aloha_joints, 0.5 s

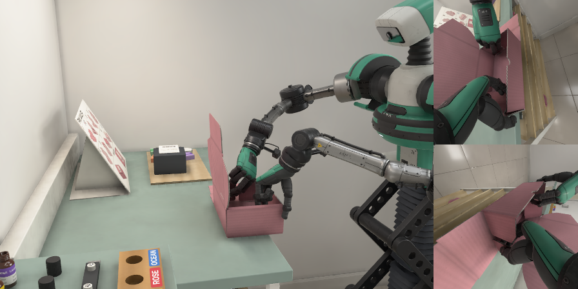R joints 72 49 -83 102 58 -41 -48, 569 -118 902, 67 -19 -72, 1 97 -24, 0, tips 16 43 123, 24 57 125, 6 55 125, -10 43 56, -22 42 51. L joints 56 41 -57 104 58 -72 -14, 509 105 916, 11 23 -97, -48 87 15, 56, tips 15 -12 124, 24 -81 125, 6 -85 125, -10 -40 66, -21 -39 59. Torso joints 286. Base. Camera 897 1092 1377, -22 -94 -25, -97 23 -1
[0.982, 0.718, -0.991, 1.812, 1.019, -1.250, -0.246, 0.58, 0.015, -0.012, 0.124, 0.024, -0.081, 0.125, 0.006, -0.085, 0.125, -0.010, -0.040, 0.066, -0.021, -0.039, 0.059, 1.259, 0.857, -1.457, 1.780, 1.016, -0.711, -0.839, 0.00, 0.016, 0.043, 0.123, 0.024, 0.057, 0.125, 0.006, 0.055, 0.125, -0.010, 0.043, 0.056, -0.022, 0.042, 0.051, 0.286, 0.000, 0.000, 0.000]

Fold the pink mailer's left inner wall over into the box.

[1.044, 0.675, -1.002, 1.616, 1.312, -1.259, -0.767, 0.50, 0.016, -0.018, 0.124, 0.024, -0.079, 0.125, 0.006, -0.084, 0.125, -0.010, -0.041, 0.064, -0.021, -0.040, 0.057, 1.259, 0.853, -1.459, 1.773, 1.018, -0.713, -0.843, 0.00, 0.018, 0.063, 0.114, 0.021, 0.044, 0.120, 0.006, 0.052, 0.123, -0.010, 0.042, 0.056, -0.021, 0.042, 0.051, 0.285, 0.000, 0.000, 0.000]
